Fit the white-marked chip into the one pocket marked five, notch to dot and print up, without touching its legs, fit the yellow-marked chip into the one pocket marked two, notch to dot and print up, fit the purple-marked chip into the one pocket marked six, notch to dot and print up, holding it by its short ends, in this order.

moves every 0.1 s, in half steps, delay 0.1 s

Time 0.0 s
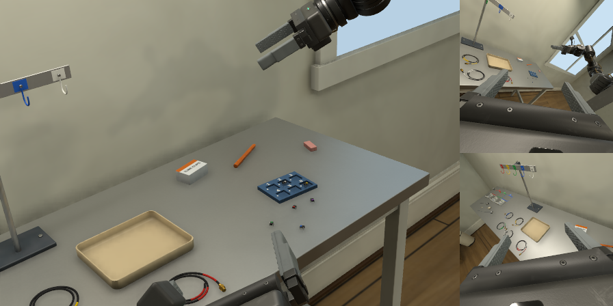C526 R506577502413550498500504600110e625557518 L492589368493507600591460509110e516621252

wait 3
R497502501501502498500
R495504502
R491506501501502496500e486488503
R490506503500504494500e483482505
R488508504500504494500e479482505
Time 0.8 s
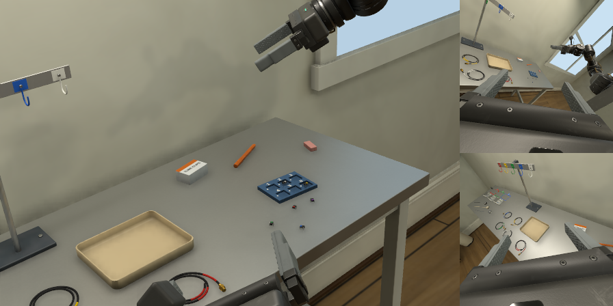C526 R504578503415552500502504600110e622554519 L492589368493507600591460509110e516621252

R486510503500504494500e477480504
R484514503501506492500e472480507
R482518504501506492500e468482507
R480520503501506492500e463484508
R478522502501508492500e459484508
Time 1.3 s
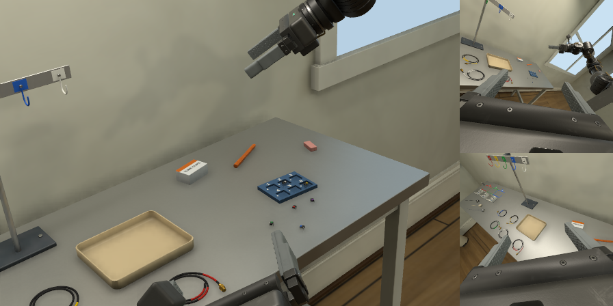C526 R500582504418558504507503600110e615550520 L492589368493507600591460509110e516621252

R478524502501508492500e456490509
R477528500499508491500e454490509
R478532502497510490500e452492508
R478538502497510490500e450500509
R478542502497510490500e450506509
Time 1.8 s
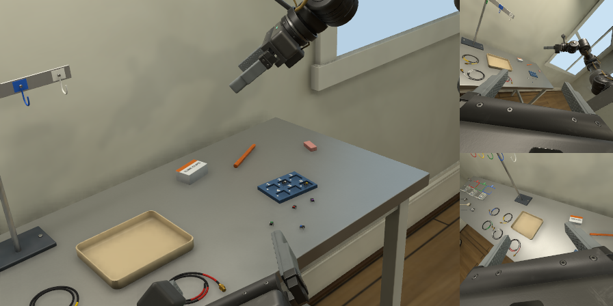C526 R494589504424564510515503599110e603548523 L492589368493507600591460509110e516621252

R478544501497510490500e450510509
R482548502495512490500e454514509
R486552503495514492500
R489556507495516492500
R495558509493516491500e461534507
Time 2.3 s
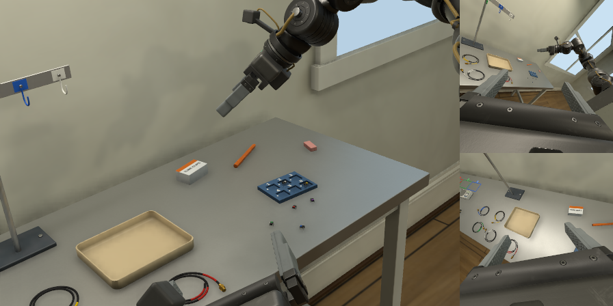C526 R490602505431570515527506596110e591553525 L492589368493507600591460509110e516621252

R500562513493516491500e470536506
R503562514492518493500e475540506
R509564516494520493500e483538505
R516562521495522492500e486538503
R521562523495522492500e490538503
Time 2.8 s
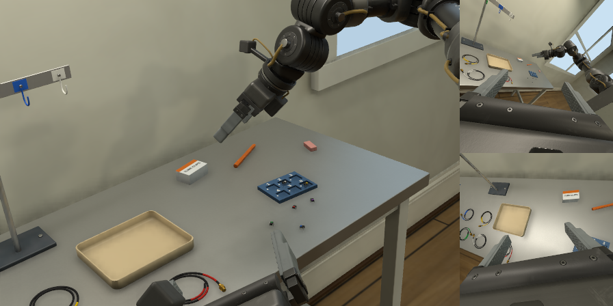C526 R491618509439576521542509590110e585563526 L492589368493507600591460509110e516621252

R526560527495522492500e499538504
R532560529495522492500
R537556533496524492500
R539550534498524493500e511528500 Le499500502
R543548533498522493500e515522499
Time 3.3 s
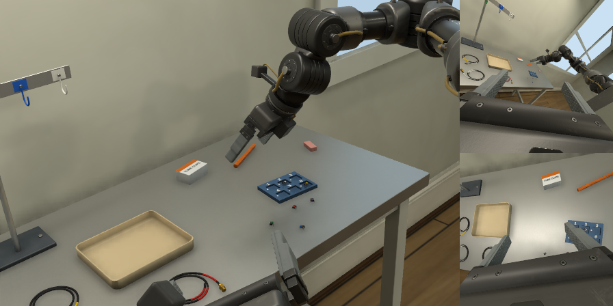C526 R499632517449581529560510579110e587573527 L492589368493507600591460509110e516621252

R547546534499522491500
R547540534501522492500
R545532534502520494500e520516499
R546530532502518494500e522514498
R544526531502518494500e520508499
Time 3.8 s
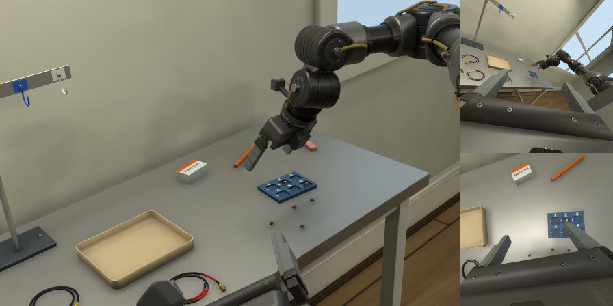C526 R511642525460584537574506567110e592578526 L492589368493507600591460509110e516621253

R541520528502516494500e514506497
R538516525504514495500e515504499
R532514523504512495500e513504500
R527512519503510497500e513500500
R520506514501506498500e511502498
